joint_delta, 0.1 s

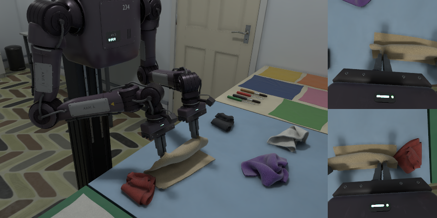R joints -4 14 -36 116 13 -96 34, 395 -79 881, 21 0 -98, -16 -99 -3, 4. L joints -5 4 -20 112 -20 -95 31, 424 93 879, 21 0 -98, -16 -99 -3, 4. Torso joints 805. Base. Camera 853 -688 1425, -53 72 -45, 80 60 2

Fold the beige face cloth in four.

R520555453543500518540496 L482554472562514526550496 B500500500
